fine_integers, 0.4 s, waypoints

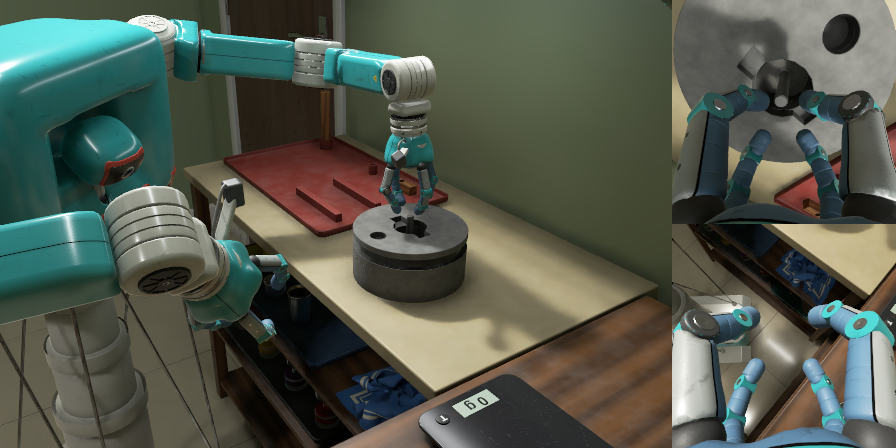R 451 -244 961, 3 71 -70, 69 -53 -50, 53, tips 0 -33 123, 34 0 123, 0 33 123, -33 0 123. L 557 204 893, 6 -4 -100, -72 -70 -1, 37, tips 0 25 123, 25 0 123, 0 -25 123, -24 0 123. Base. Camera 706 -782 1342, -25 86 -44, 96 27 -2
45117,-24413,96121,-22252,-8714,-4037,5329,0,-3347,12309,3381,0,12321,0,3322,12299,-3325,0,12314,55684,20412,89302,28743,-12181,1071,3660,0,2518,12309,2466,0,12304,0,-2482,12302,-2436,0,12286,0,0,0

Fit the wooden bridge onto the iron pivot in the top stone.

45102,-24393,96131,-22255,-8717,-4040,5258,0,-3381,12304,3394,0,12242,0,3309,12293,-3313,0,12262,52547,35326,88506,30504,-7153,677,4587,0,2933,12305,2977,0,12360,0,-3003,12357,-2940,0,12314,3,0,-4
